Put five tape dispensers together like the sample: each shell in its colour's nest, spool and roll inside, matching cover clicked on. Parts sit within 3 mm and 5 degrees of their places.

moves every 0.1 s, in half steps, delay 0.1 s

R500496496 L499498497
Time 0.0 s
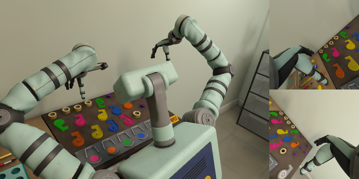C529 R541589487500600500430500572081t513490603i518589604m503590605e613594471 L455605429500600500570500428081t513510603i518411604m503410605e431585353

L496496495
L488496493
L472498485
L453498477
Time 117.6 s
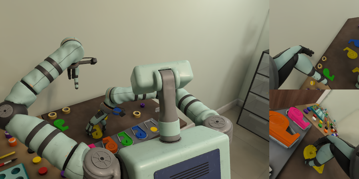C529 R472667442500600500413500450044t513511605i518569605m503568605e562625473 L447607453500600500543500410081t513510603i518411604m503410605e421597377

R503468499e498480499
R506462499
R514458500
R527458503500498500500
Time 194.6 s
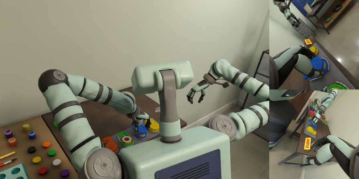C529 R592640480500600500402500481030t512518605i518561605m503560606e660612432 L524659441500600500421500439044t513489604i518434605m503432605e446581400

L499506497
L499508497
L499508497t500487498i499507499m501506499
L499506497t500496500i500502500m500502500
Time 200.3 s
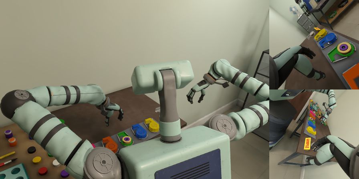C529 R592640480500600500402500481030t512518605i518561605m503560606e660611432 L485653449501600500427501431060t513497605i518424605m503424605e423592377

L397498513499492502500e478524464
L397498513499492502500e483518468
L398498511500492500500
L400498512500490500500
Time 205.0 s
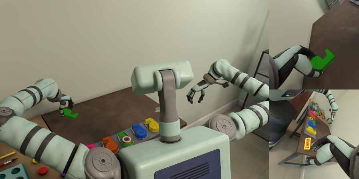C529 R591640480500600500402500481030t512518605i518561605m503560606e660611432 L436652462499600500478499402044t513489604i518433605m504431605e419595368

L566492518501442498500
L565494517500440500500
L563494516500440500500e545458559
L565494517500440500500e550466567
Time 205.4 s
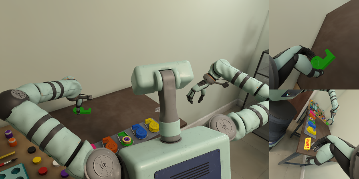C529 R592640480500600500402500481030t512518605i518561605m503560606e660611432 L450651466500600499522499402044t513489604i518433605m504431605e427585377

L565496517501440498500e557472574
L565498517503440499500e566474575
L563498516500440500500e577476577
L563496516500440500500e581486575
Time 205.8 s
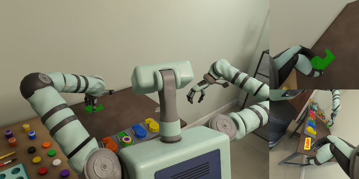C529 R592640480500600500402500481030t512518605i518561605m503560606e660611432 L464651470500600499562500422044t513489604i518433605m504431605e442578392

L563496516501440498500e590490571
L563498516501440498500e600492566
L565494517502440501500
L564496515502442501500
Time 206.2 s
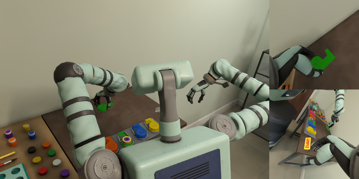C529 R592640480500600500402500481030t512518605i518561605m503560606e660611432 L478651474500600499591500458044t513489604i518433605m504431605e464575406

L561498515500444500500
L552498514500450500500
L543498511503460499500e562530532
L530502505501474498500e532532528
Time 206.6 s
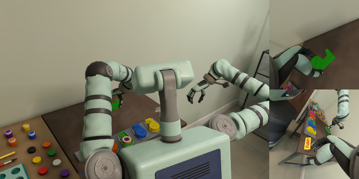C529 R592640480500600500402500481030t512518605i518561605m503560606e660611432 L490651478500600500600500494044t513489604i518433605m504431605e483579414

L516508501500484500500e518528521
L506506499e508520514
hold
L499496497501500498500
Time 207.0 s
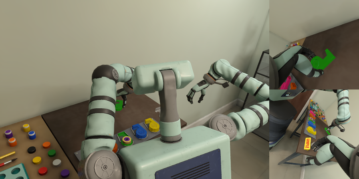C529 R592640480500600500402500481030t512518605i518561605m503560606e660611432 L493653479499600500600501502044t513489604i518433605m504431605e485582416

hold
hold
B497495506
B492487517
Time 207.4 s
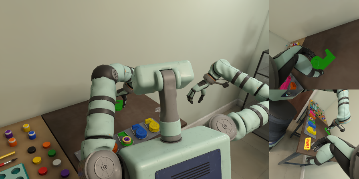C529 R591640480500600500402500481030t512518605i518561605m503560606e660611433 L492653478500600500600500502044t513489604i518433605m504431605e485582415

B486477530
B480468541
B476461550
B472454559
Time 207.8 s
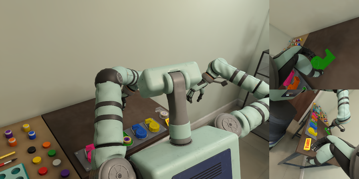C529 R591640482500600500405500469030t512518605i518561605m503560606e664611443 L493652468500600500599500514044t513489604i518433605m504431605e493581405

B470449565
B468445570
B467443572
B467443573
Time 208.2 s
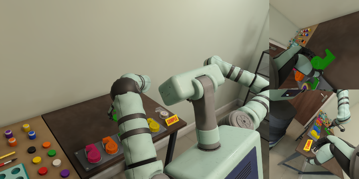C529 R589640485500600500412500452030t512518605i518561605m503560606e668611458 L495652454500600500595500532044t513489604i518433605m504431605e504582394

B469445570
B470448566
B472453560
B476459553
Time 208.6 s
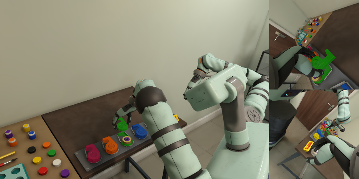C529 R586640488500600500425500433030t512518605i518561605m503560606e669611483 L502653437500600500585500553044t513489604i518433605m504431605e527582378

B480467543
B485476532
B491485520
hold
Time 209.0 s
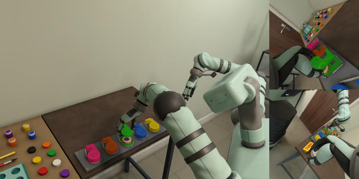C529 R585640490500600500432500426030t512518605i518561605m503560606e667611491 L506652430500600500579500561044t513489604i518433605m504431605e535582374

hold
hold
hold
hold
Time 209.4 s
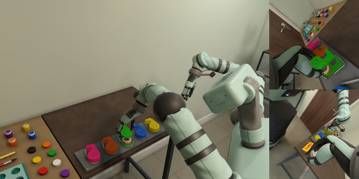C529 R584640489500600500433500426030t512518605i518561605m503560606e667611493 L506653429500600500579500561044t513489604i518433605m504431605e537582374

L504496498
hold
hold
hold
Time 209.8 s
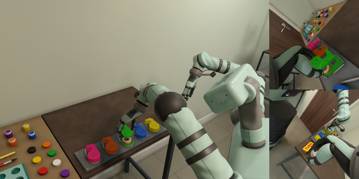C529 R584640490500600500433500426030t512518605i518561605m503560606e667611493 L506652429500600500579500561044t513489604i518433605m504431605e537582374

hold
L507504500
L511512502
L511518502
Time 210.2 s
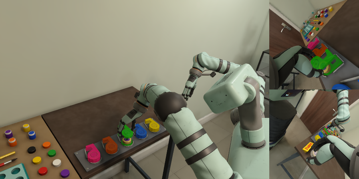C529 R584640490500600500433500426030t512518605i518561605m503560606e667611493 L507654430500600500579500561044t513489604i518433605m504431605e537582375

L507522500
L504518498
L502510497
L501504498
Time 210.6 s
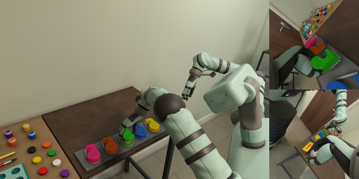C529 R584640490500600500433500426030t512518605i518561605m503560606e667611493 L508658430500600500579500561044t513489604i518433605m504431605e537584376

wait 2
L502496497
L500496496
L495498497500502500500
L491500499500504500500
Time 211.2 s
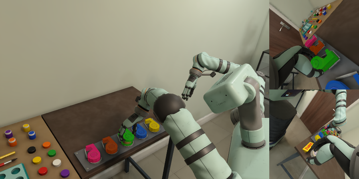C529 R584640490500600500433500426030t512518605i518561605m503560606e667611493 L508659430500600500579500561044t513489604i518433605m504431605e537584376

L494500498
L499502497
L502504497
L502506497
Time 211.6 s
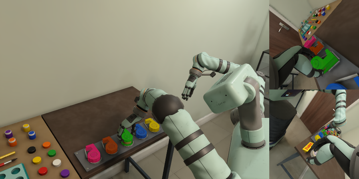C529 R584640490500600500433500426030t512518605i518561605m503560606e667611493 L507660430500600500580500560044t513489604i518433605m504431605e536585376

L501508498
L501508498t500487498i499508499m500504499
L499506497t500496500i500503500m500502500
L500504496t500501500i500499500m500499500
